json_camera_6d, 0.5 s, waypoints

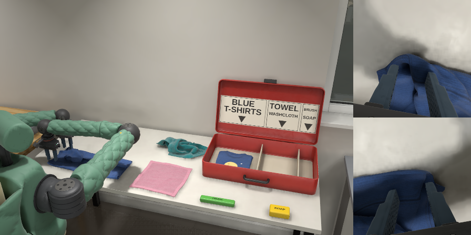R -729 239 2053, 3 90 44, -95 -11 29, 38. L -676 178 2174, 2 90 44, 95 12 -29, 38. Base. Camera 1146, -3 -90 -44
{"right": {"position": [-0.729, 0.239, 2.053], "rotation": [-0.313, 0.426, -0.849, -0.949, -0.113, 0.293], "gripper": 0.038}, "left": {"position": [-0.676, 0.178, 2.174], "rotation": [0.312, -0.427, 0.849, 0.950, 0.122, -0.288], "gripper": 0.038}, "base": [0.000, 0.000, 0.000]}

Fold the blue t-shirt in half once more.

{"right": {"position": [-0.728, 0.243, 2.054], "rotation": [-0.313, 0.428, -0.848, -0.949, -0.116, 0.292], "gripper": 0.038}, "left": {"position": [-0.675, 0.182, 2.175], "rotation": [0.316, -0.432, 0.845, 0.948, 0.117, -0.295], "gripper": 0.038}, "base": [0.000, 0.000, 0.000]}
